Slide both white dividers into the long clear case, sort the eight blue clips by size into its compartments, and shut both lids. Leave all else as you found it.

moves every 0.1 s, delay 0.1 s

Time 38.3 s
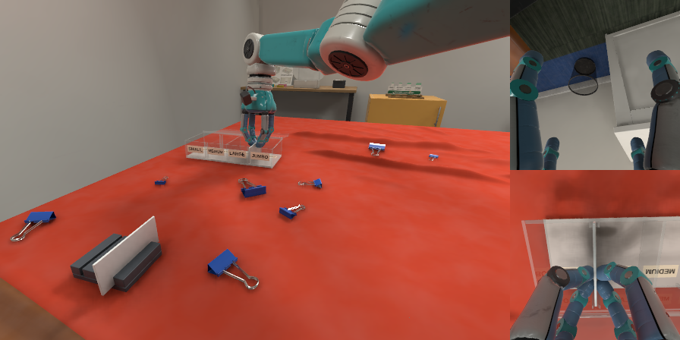C522 R502543403495599487458510590007t500490623i511500622m500511623r490500623e538488346 L381512250473593524504526403126t500573623i573500623m500427623r427500623e376476169 E457522

Rt500487500i515500500m500515500r486500499
Rt500490500i510500501m500512500r489500500
Ri505500501m500510501
Rm500507501
hold
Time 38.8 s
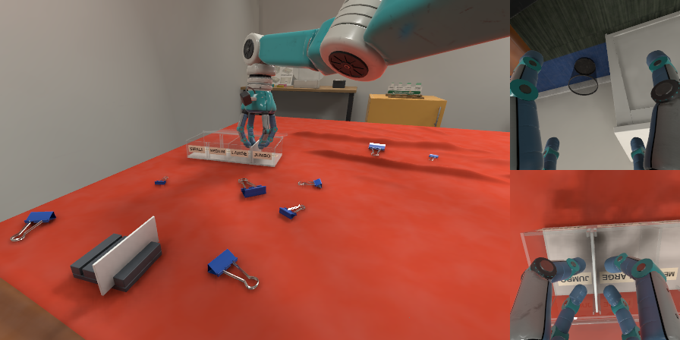C522 R502543403495599487457510590033t500477623i523500623m500524622r478500623e538488346 L381512250473593524504526403126t500573623i573500623m500427623r427500623e376476169 E457522

hold
R500493499
R500485499m500502501
R500482497500498501500m500498500
R499485493500494502500m500496500
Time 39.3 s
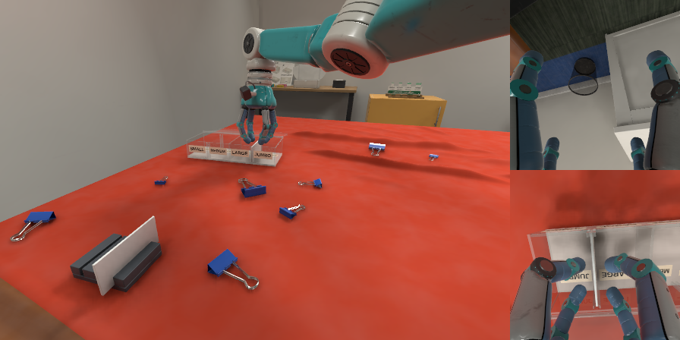C522 R502539403495599487457509590037t500477623i523500623m500528623r477500623e539487346 L381512250473593524504525403126t500573623i573500623m500427623r427500623e376476169 E457522

R497489487501487503500m500496500
R496491481502481504500m500497500e527511501
R495491476502477505500
R494491473502475506500
R493492471502474507500
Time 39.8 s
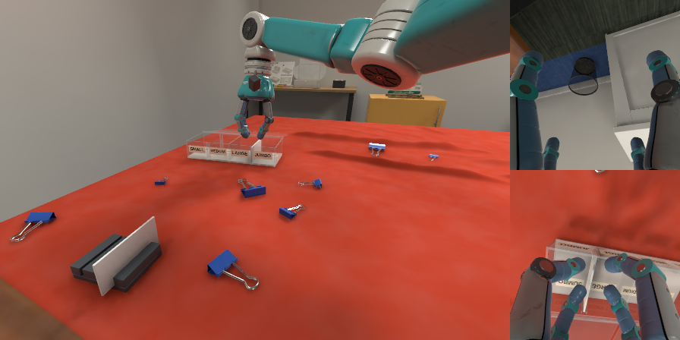C522 R499534394492599488431503572032t500477623i523500623m500523623r477500623e550492347 L381512250473593524504526403126t500573623i573500623m500427623r427500623e376476169 E457522

R493492470502474506500
R493494472501474506500
R494495475501474506500
R495496476502474506500
R495496476502474506500
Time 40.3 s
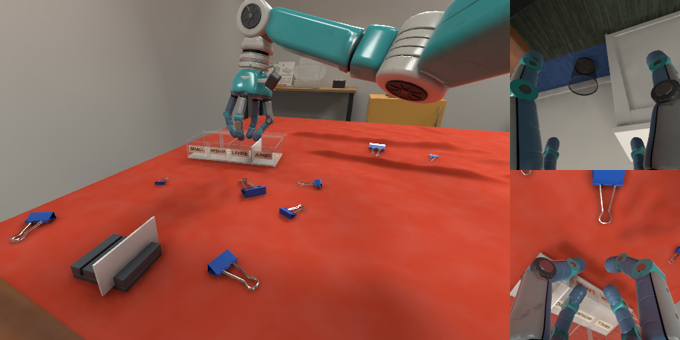C522 R496531379486598487405490530032t500477623i523500623m500523623r477500623e560496346 L381512250473593524504525403126t500573623i573500623m500427623r427500623e376476169 E457522

R494497475502475506500
R493497474502475506500
R494497474502474507500
R494498473502474507500
R494498473502474506500
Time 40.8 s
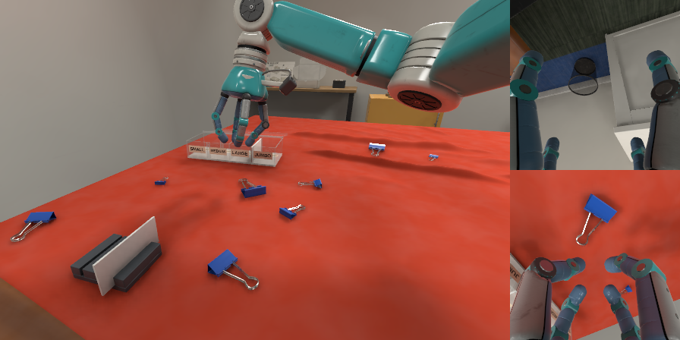C522 R492530365481597484404478481032t500477623i523500623m500523623r477500623e564499344 L381512250473593524504525403126t500573623i573500623m500427623r427500623e376476169 E457522

R493497473502474506500
R493497474502474506500e503496501
R494498474502474506500e504492502
R494497474502474506500e501497501
R493497473502475506500
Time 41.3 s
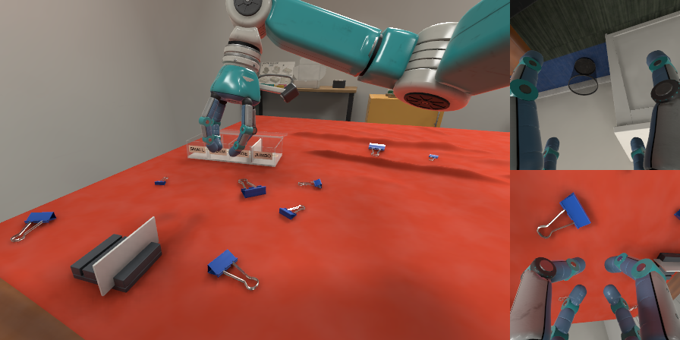C522 R488530351480595478429470437032t500477623i523500623m500523623r477500623e566499344 L381512250473593524504526403126t500573623i573500623m500427623r427500623e376476169 E457522

R493498474502475506500
R494498475502474506500
R495498476502474506500
R494498477502474507500
R493499474502474507500
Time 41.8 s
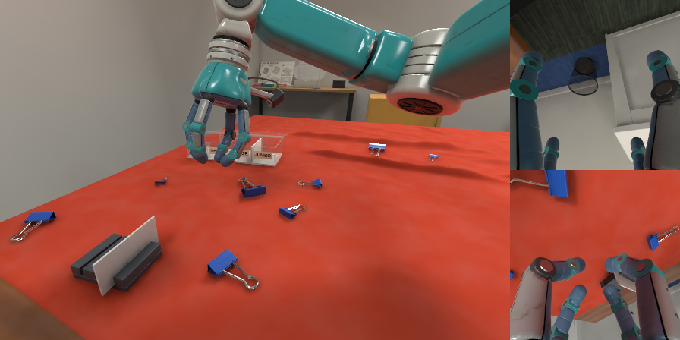C522 R484529336481594472476468408032t500477623i523500623m500523623r477500623e562502344 L381512250473593524504526403126t500573623i573500623m500427623r427500623e376476169 E457522

R493500470503474506500
R493501470503474506500
R493501472502475506500
R494501476502477506500
R495501480502479505500
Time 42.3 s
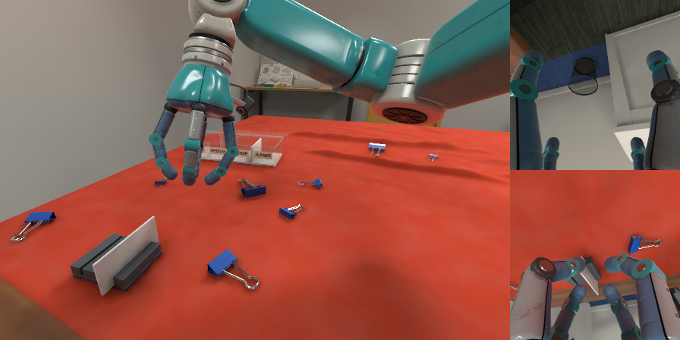C522 R480530322484593468521472406032t500477623i523500623m500523623r477500623e557504343 L381512250473593524504526403126t500573623i573500623m500427623r427500623e376476169 E457522

R496503485501485503500
R498506491500492502500
R500504496500497501500
R500501498
hold
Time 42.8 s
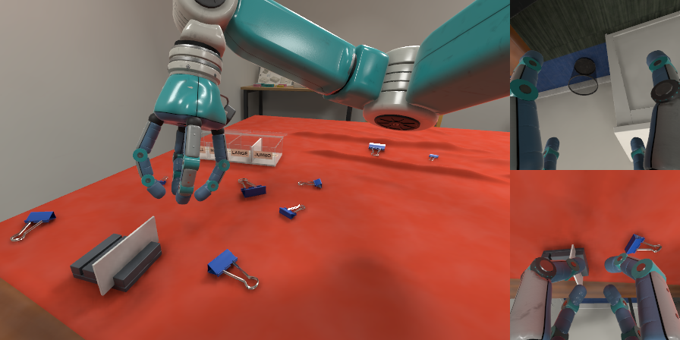C522 R479532316486593467540475412032t500477623i523500623m500523623r477500623e554506342 L381512250473593524504526403126t500573623i573500623m500427623r427500623e376476169 E457522

hold
R504499502 L503498502
B499503508
B499503522
R499498498 L500499498 B499504535
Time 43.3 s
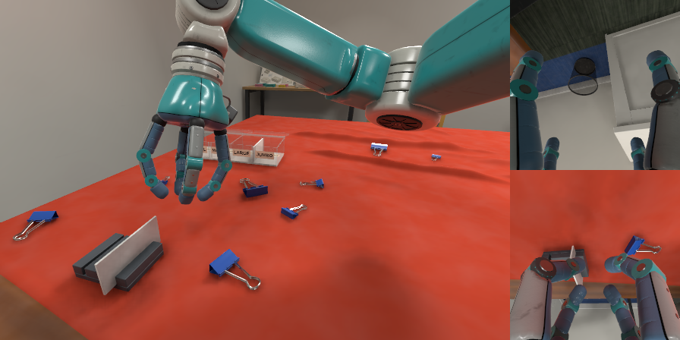C522 R480532317486593467540474412032t500477623i523500623m500523623r477500623e556506341 L382512251473593524504525403126t500573623i573500623m500427623r427500623e375476171 E457522

B499505537
B498506526
hold
R502499500 L502498500
R502498499
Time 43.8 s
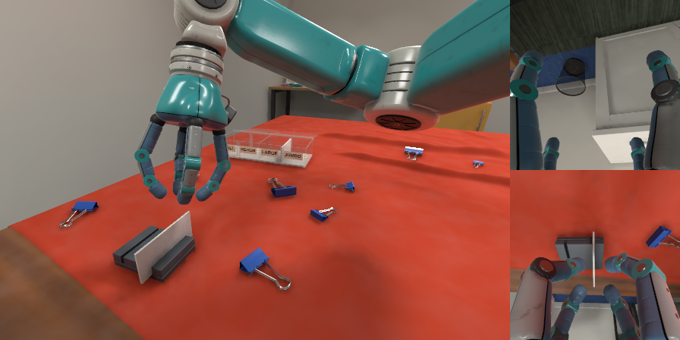C522 R479532316486593467540474412032t500477623i523500623m500523623r477500623e554506342 L382512251473593524504525403126t500573623i573500623m500427623r427500623e376476170 E457522

hold
hold
hold
R498502494 B500500500
R495506487
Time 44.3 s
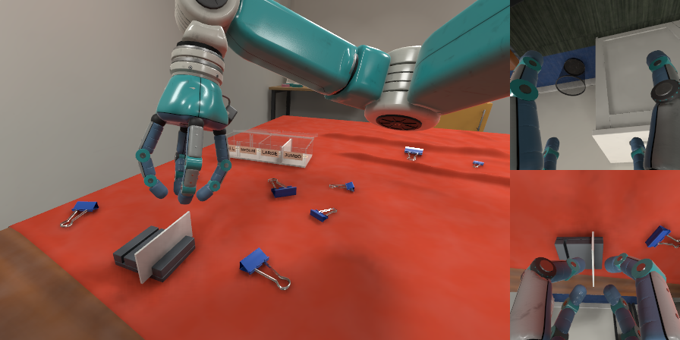C522 R479532316486593467540475412032t500477623i523500623m500523623r477500623e555507342 L382512251473593524504526403126t500573623i573500623m500427623r427500623e376476170 E457522

R491509482
R492510479
R493512483
R495513490
R498512495
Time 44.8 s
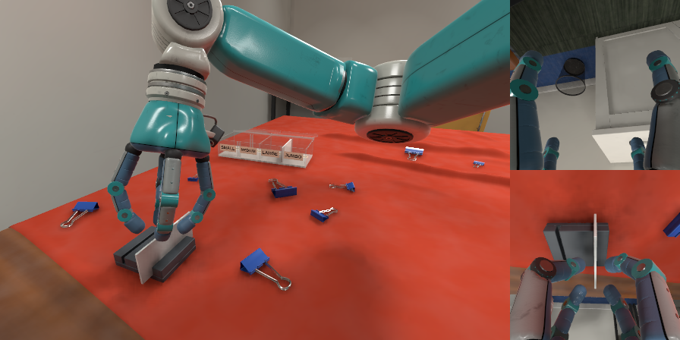C522 R475539308486593467540474412032t500477623i523500623m500523623r477500623e550511340 L382512251473593524504526403126t500573623i573500623m500427623r427500623e376476170 E457522

R500510498
R501506499
hold
hold
hold
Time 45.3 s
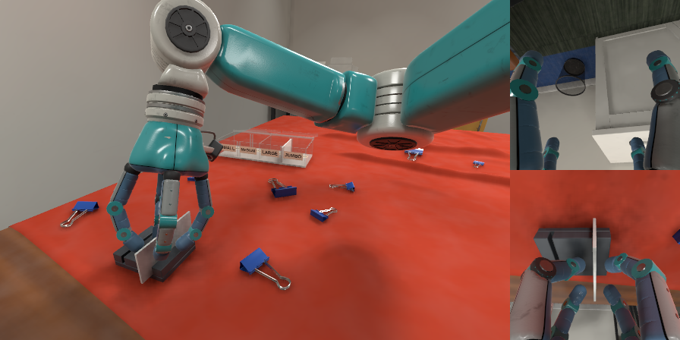C522 R475543307486593467540474412032t500477623i523500623m500523623r477500623e550513339 L382512251473593524504526403126t500573623i573500623m500427623r427500623e376476170 E457522

hold
R500499500
R500499501
hold
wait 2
Rt500505500i495500500m500495500r505500500
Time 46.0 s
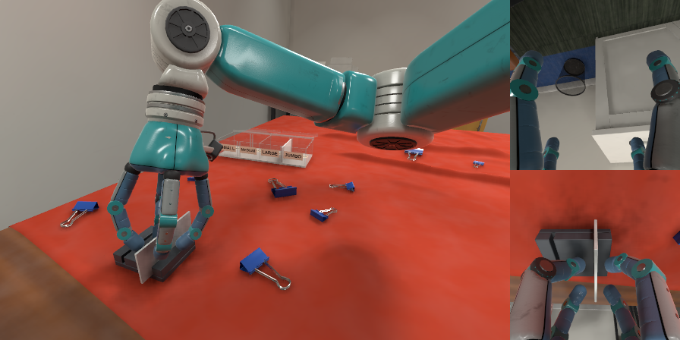C522 R475543307486593467540475412032t500477623i523500623m500523623r477500623e550513339 L382512251473593524504526403126t500573623i573500623m500427623r427500623e376476170 E457522

hold
Rt500505500i495500500m500495500r505500500
Rt500505500i494500500m500494500r505500500
Rt500505500i494500500m500494500r505500500
Rt500505500i494500500m500494500r505500500
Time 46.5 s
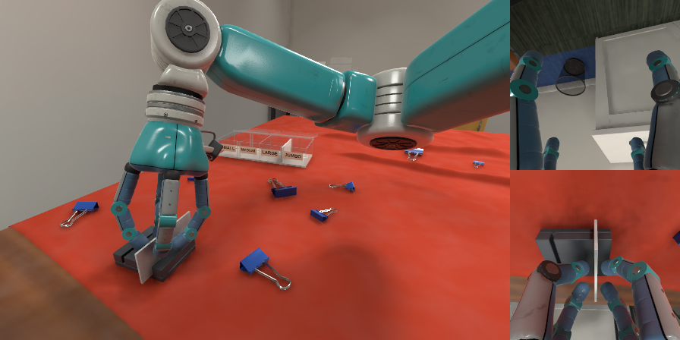C522 R475543307486593467540475412020t500483623i517500623m500517623r483500623e550513339 L382512251473593524504526403126t500573623i573500623m500427623r427500623e376476170 E457522

Rt500505500i494500500m500494500r505500500
Rt500505500i494500500m500494500r505500500
Rt500505500i494500499m500494499r505500500
Rt500505500i493500499m500493499r506500500
Rt500501499i498500499m500498499r503500499
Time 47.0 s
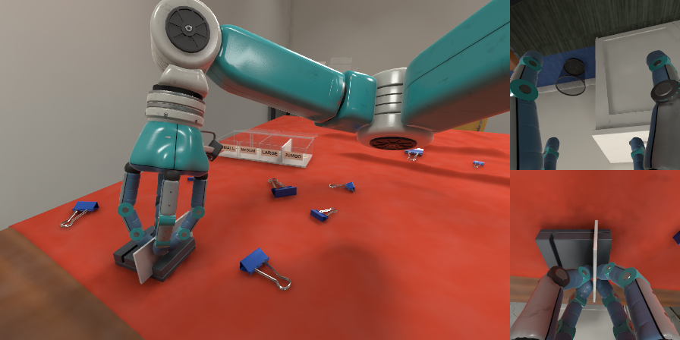C522 R475543307486593467540475412006t500490623i510500624m500510624r489500624e550513339 L382512251473593524504526403126t500573623i573500623m500427623r427500623e376476170 E457522

Rt500505497i490500495m500490495r508500495
Rt500511493i483500489m500483489r515500490
Rt500514491i479500486m500479486r519500487
hold
Rm500481487r517500489
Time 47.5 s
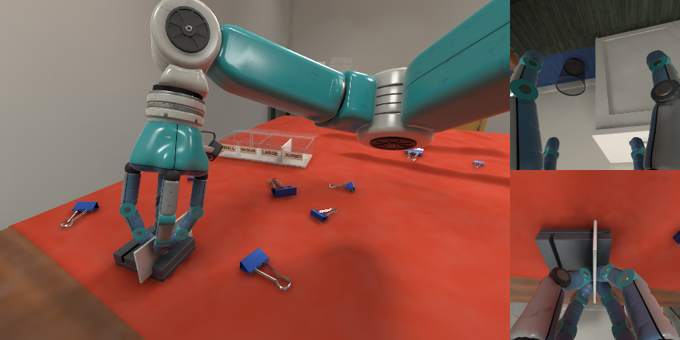C522 R475543307486593467540475412001t500492622i507500623m500507623r492500622e550513339 L382512251473593524504526403126t500573623i573500623m500427623r427500623e376476170 E457522

hold
hold
R500494500
R500486500
R500480500
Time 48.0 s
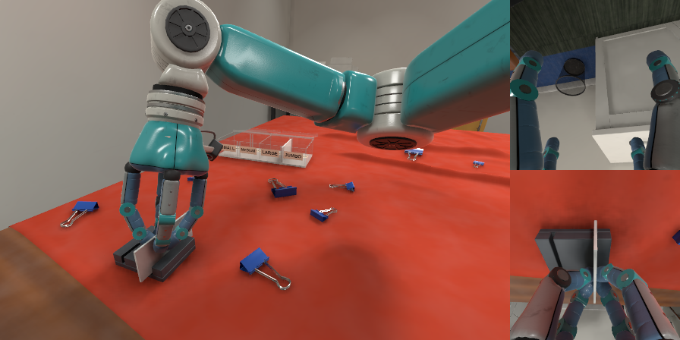C522 R475542307486593467540474412001t500492622i507500623m500507623r492500622e550513339 L382512251473593524504526403126t500573623i573500623m500427623r427500623e376476170 E457522

R500477499
R501477499
R501481499
R501487500
hold
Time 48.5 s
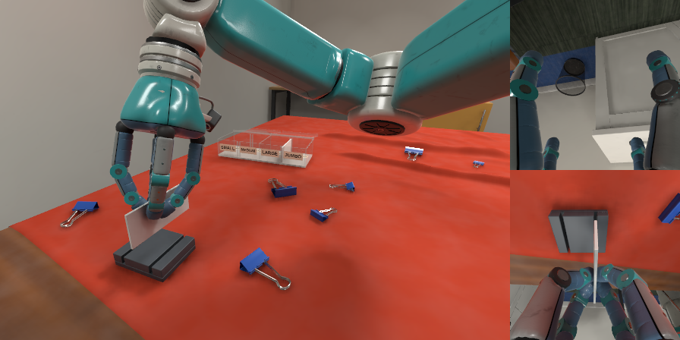C522 R475531307486593467540475412001t500493622i507500623m500507623r492500622e547508341 L382512251473593524504526403126t500573623i573500623m500427623r427500623e376476170 E457522

hold
R500499499
hold
hold
R501497505500504500500
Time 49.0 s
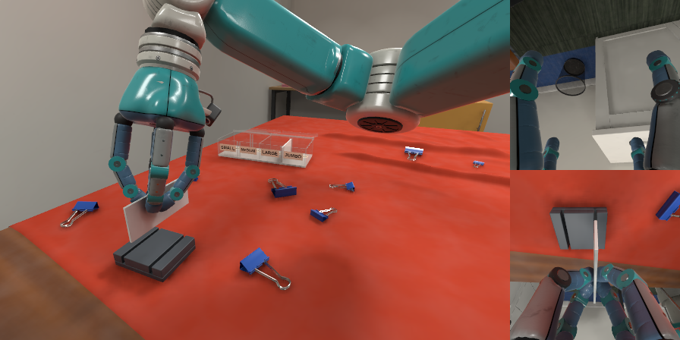C522 R475530307486593467540474412001t500493622i507500623m500507623r492500622e547507341 L382512251473593524504526403126t500573623i573500623m500427623r427500623e376476170 E457522

R503495511500510501500
R505493518501516501500
R506493523501520501500
R506494526500523501500
R506495528500525502500
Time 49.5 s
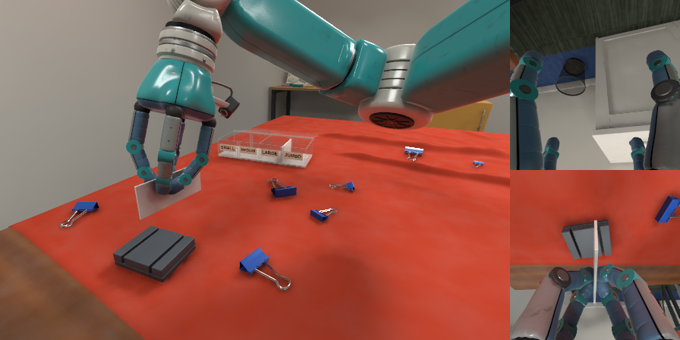C522 R476528315478593471520476405001t500493622i507500623m500507623r492500622e553506342 L382512251473593524504526403126t500573623i573500623m500427623r427500623e376476170 E457522

R506497529501526502500
R507498529501526501500
R507498530500526501500e517501498
R506499530500526502500
R506499530501525502500
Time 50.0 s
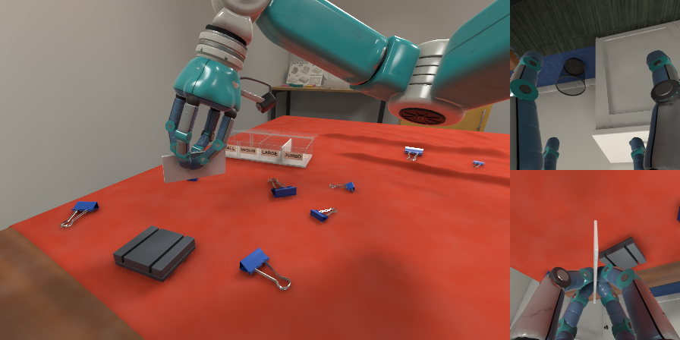C522 R479527332465593486473475407001t500493622i507500623m500507623r492500622e565505342 L382512251473593524504526403126t500573623i573500623m500427623r427500623e376476170 E457522

R506498530501525501500
R506498530501526501500
R506499529501526502500
R506499529500526502500
R506498530500526501500
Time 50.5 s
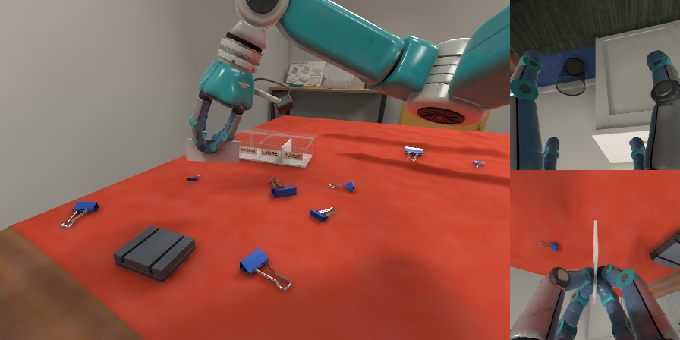C522 R482527349460592505433475430001t500493622i507500623m500507623r492500622e571504342 L382512251473593524504526403126t500573623i573500623m500427623r427500623e376476170 E457522

R506498530501526501500
R506498530501526502500
R506499530501525502500
R505499529501525501500
R505498529500526501500
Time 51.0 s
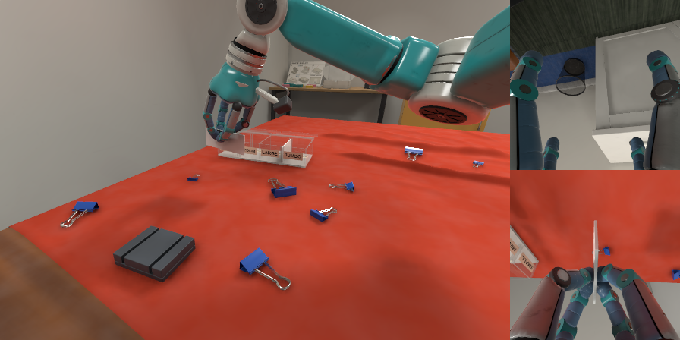C522 R485527366465590525408472471001t500493622i507500623m500507623r492500622e571504342 L382512251473593524504526403126t500573623i573500623m500427623r427500623e376476170 E457522

R505498530500526501500
R505498530501526502500
R505498530501526502500
R506498530501526501500t500512493m501481487r516499490
R505498530501525501500
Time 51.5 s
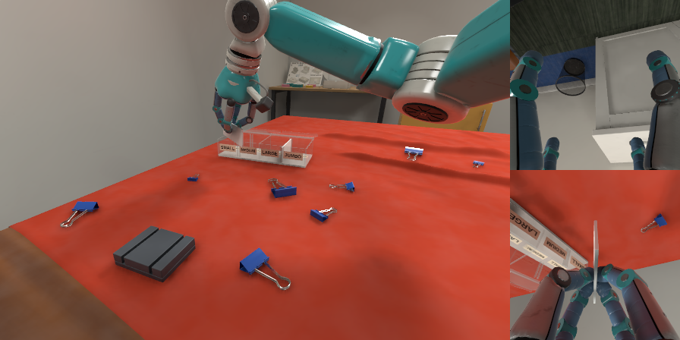C522 R488527384479590539406470518001t500493622i507500623m500507623r492500622e565503343 L382512251473593524504526403126t500573623i573500623m500427623r427500623e376476170 E457522

R505498530501525501500
R505498530501526502500
R506498530501526502500
R506497530501525502500
R505497529501524501500i480499487m501481487r516499490
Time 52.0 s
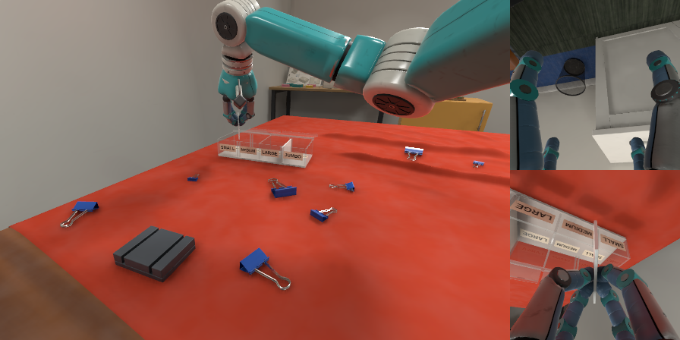C522 R491527401498589545427468560001t500492622i507500623m500507623r492500622e554501344 L382512251473593524504526403126t500573623i573500623m500427623r427500623e376476170 E457522

R504498526501523501500i480499487m501481487r516499490
R503499519501518501500i480499487m501481487r516499490
R503500512501513501500i480499487m501481487r516499490
R503502508500507501500i480499487m501481487r516499490
R501505506500503500500i480499487m501481487r516499490
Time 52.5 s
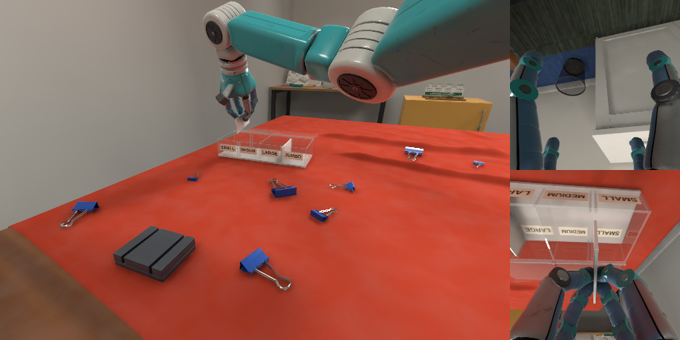C522 R494528413514589543455467583001t500492622i507500623m500507623r492500622e541495345 L382512251473593524504526403126t500573623i573500623m500427623r427500623e376476170 E457522

R501504504i480499487m501481487r516499490
Ri480499487m501481487r516499490
Ri480499487m501481487r516499490
Ri480499487m501481487r516499490
Rm502481487r516499490
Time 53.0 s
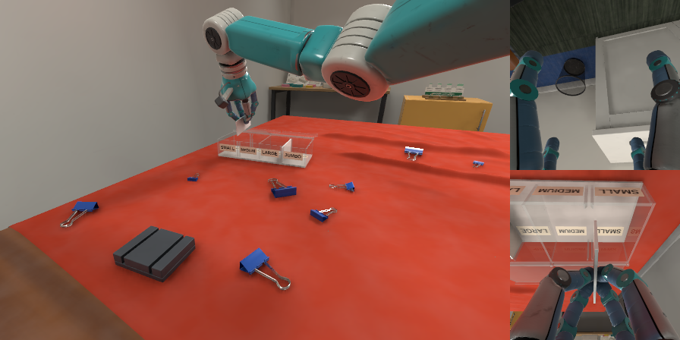C522 R494530415515589543457467584001t500492622i507500623m500507623r492500622e539495344 L382512251473593524504526403126t500573623i573500623m500427623r427500623e376476170 E457522

R501500498m502481487r516499490
R502501496m502481487r516499490
R503502496i480499486m502481487r516499490
R503503496499500500500i480499486m502481487r516499490
R502503497i480499486m502481487r516499490
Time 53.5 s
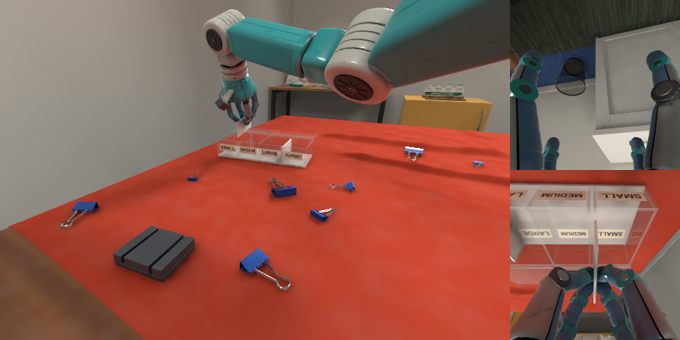C522 R495531414515589543457467584001t500492622i507500623m500507623r492500622e541496344 L382512251473593524504526403126t500573623i573500623m500427623r427500623e376476170 E457522

R501503498i481499487m502481487r516499490
R500503499i481499487m502481487r516499490
R500503498i481499487m502481487r516499490
R500503498498500501500i481499487m502481487r516499491
R501502500497500502500i481499487m502481487r516499491
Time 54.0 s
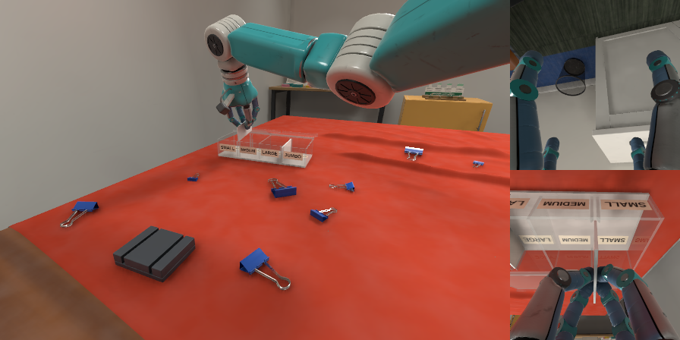C522 R495533413515589542457467584001t500492622i507500623m500507623r492500622e541498344 L382512251473593524504526403126t500573623i573500623m500427623r427500623e376476170 E457522

R501502501495500502500i481499487m502481487r516499490
R501502501494500502500t501513492i481499487m502481487r516499490
R500502501495500503500i481499487m502481487r516499490
R500502501496500502500i481499487m502481487r516499490
R501503500497500501500i481499487m502481487r516499490
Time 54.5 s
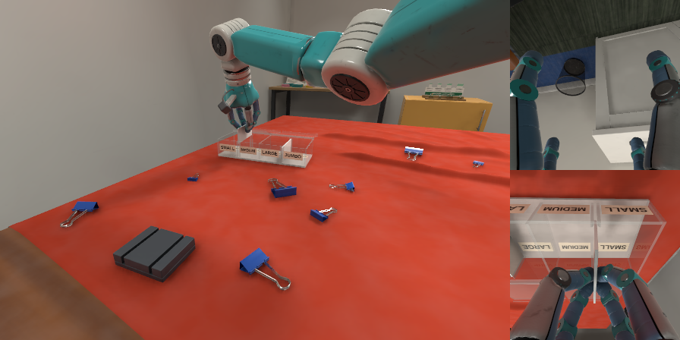C522 R495535413511593534458473587001t500492622i507500623m500507623r492500622e539496344 L382512251473593524504526403126t500573623i573500623m500427623r427500623e376476170 E457522

R501504499i481499487m502481487r516499490
R501504499i481499487m502481487r516499490
R501504500i481499487m502481487r516499490
R501504500i481499487m502481487r516499490
R501504499i481499487m502481487r516499490
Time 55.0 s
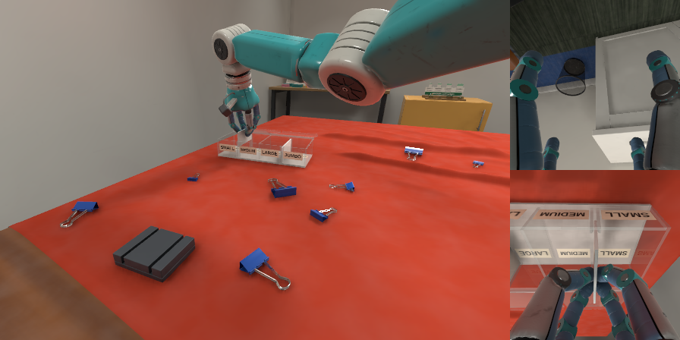C522 R495538413510594532458475587001t500492622i507500623m500507623r492500622e538496344 L382512251473593524504526403126t500573623i573500623m500427623r427500623e376476170 E457522

R501504499i481499487m502481487r516499490
R500504500i481499487m502481487r516499490
R500504500i481499487m502481487r516499490
R500503500i481499487m502481487r516499490
R501503499i481499487m502481487r516499490
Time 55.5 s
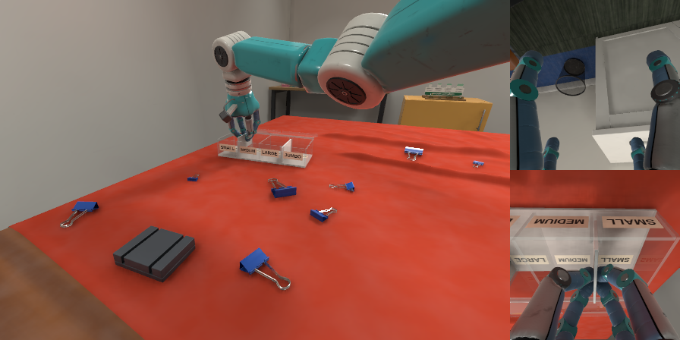C522 R495542414510594532458475587001t500492622i507500623m500507623r492500622e538498343 L382512251473593524504526403126t500573623i573500623m500427623r427500623e376476170 E457522

R501504499i481499487m502481487r516499490
R500504500i481499487m502481487r516499490
R500504499i481499487m502481487r516499490
Ri481499487m502481487r516499490
Ri481499487m502481487r516499490
